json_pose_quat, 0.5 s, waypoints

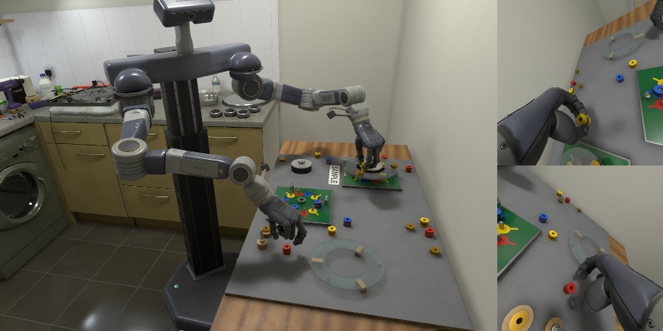R 604 37 67, 0 0 -100, 77 64 0, 44, tips 15 17 124, 23 76 125, 7 76 125, -10 40 66, -22 39 60. L 506 425 146, 0 1 -100, -99 12 0, 16, tips 15 -32 124, 24 -62 125, 6 -63 125, -10 -42 56, -22 -42 51. Base. Camera 1269 -397 707, -80 40 -45, 47 88 -6
{"right": {"position": [0.604, 0.037, 0.067], "rotation": [0.000, -0.423, -0.906, 0.001], "gripper": 0.044, "thumb": [0.015, 0.017, 0.124], "index": [0.023, 0.076, 0.125], "middle": [0.007, 0.076, 0.125], "ring": [-0.010, 0.040, 0.066], "little": [-0.022, 0.039, 0.060]}, "left": {"position": [0.506, 0.425, 0.146], "rotation": [0.003, -0.665, 0.747, 0.003], "gripper": 0.016, "thumb": [0.015, -0.032, 0.124], "index": [0.024, -0.062, 0.125], "middle": [0.006, -0.063, 0.125], "ring": [-0.010, -0.042, 0.056], "little": [-0.022, -0.042, 0.051]}, "base": [0.000, 0.000, 0.000]}

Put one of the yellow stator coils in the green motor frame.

{"right": {"position": [0.604, 0.037, 0.066], "little": [-0.021, 0.039, 0.058]}, "left": {"position": [0.502, 0.291, 0.116], "rotation": [-0.002, -0.650, 0.760, 0.000], "gripper": 0.001, "thumb": [0.017, -0.045, 0.120], "index": [0.022, -0.055, 0.123], "middle": [0.006, -0.057, 0.123], "ring": [-0.011, -0.043, 0.056], "little": [-0.021, -0.041, 0.052]}}
